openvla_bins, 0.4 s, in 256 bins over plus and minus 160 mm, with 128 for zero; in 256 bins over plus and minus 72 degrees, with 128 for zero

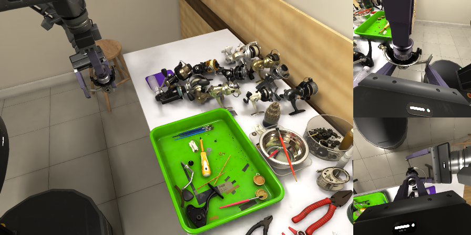R -254 -164 813, 10 61 79, -36 -71 60, 25. L -270 -99 889, 38 92 -4, -92 38 -6, 87. Camera 660, -8 -69 -72

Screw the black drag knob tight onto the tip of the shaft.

128 130 130 129 128 128 54 128 128 128 128 128 128 180
